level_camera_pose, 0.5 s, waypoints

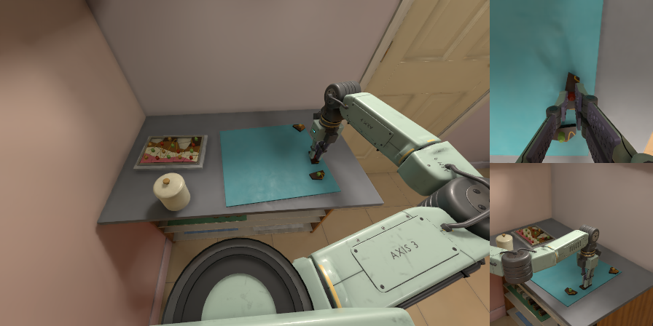R 273 505 461, 0 100 0, 99 0 16, 11. Base. Camera 541, 0 77 64, 100 0 0
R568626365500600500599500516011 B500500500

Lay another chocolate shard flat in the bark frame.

R566620366500600500599500516009
